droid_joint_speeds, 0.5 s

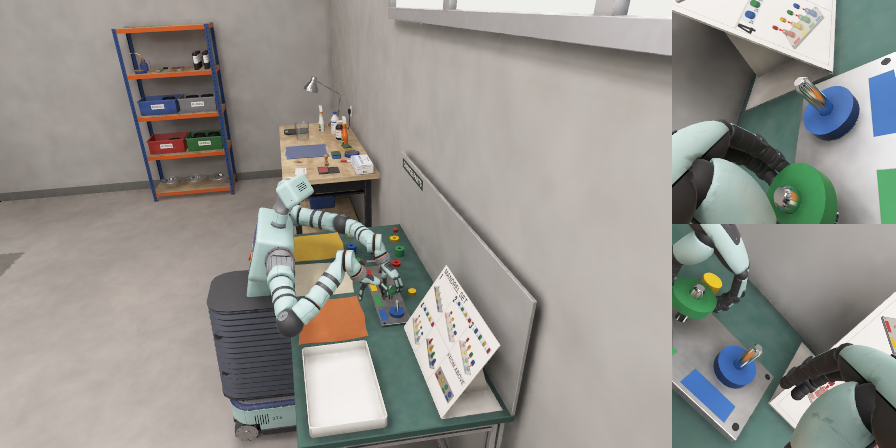R joints 7 83 40 128 113 -106 69, 439 -391 132, 0 0 -100, 100 0 0, 74, tips 12 -4 105, 18 82 106, 3 83 105. L joints 108 1 -60 57 83 -78 52, 543 -254 61, -1 0 -100, -66 76 1, 46, tips 12 -8 104, 17 -68 105, 3 -67 105. Torso joints 124. Base. Camera 188 -1733 1131, 8 89 -45, 99 -12 -4

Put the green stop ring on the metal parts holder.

[0.00, 0.00, 0.00, 0.00, 0.00, 0.00, 0.00, 0.08, 0.000, 0.000, 0.000, 0.000, 0.000, 0.000, 0.000, 0.000, 0.000, -0.04, -0.01, -0.02, 0.00, -0.04, 0.04, -0.01, 0.61, 0.000, 0.000, 0.000, 0.000, 0.000, 0.000, 0.000, 0.000, 0.000, 0.000, 0.000, 0.000, 0.000]
